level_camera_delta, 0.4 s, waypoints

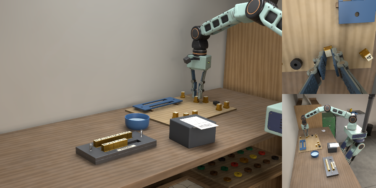R 271 449 1781, 0 100 1, -82 0 57, 16. Base. Camera 1298, 1 25 97, 100 -2 0

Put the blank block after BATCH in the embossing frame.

R500502500500500500491 B500500500
